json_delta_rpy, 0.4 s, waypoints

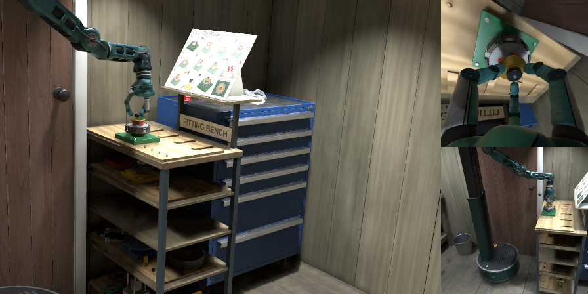R 609 -24 966, 6 29 -95, 19 93 30, 38, tips 0 -27 152, 24 14 152, -24 14 153. Base. Camera -872 -1739 1395, 74 63 -24, 66 -75 6

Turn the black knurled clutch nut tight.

{"arm": {"position": {"x": 0.7, "y": 1.0, "z": -0.1}, "rotation": {"roll": -0.5, "pitch": -0.1, "yaw": 56.8}, "thumb": {"thumb_x": 0.0, "thumb_y": 0.4, "thumb_z": 0.1}, "index": {"index_x": -0.2, "index_y": -0.2, "index_z": -0.1}, "middle": {"middle_x": 0.3, "middle_y": -0.3, "middle_z": -0.1}}}
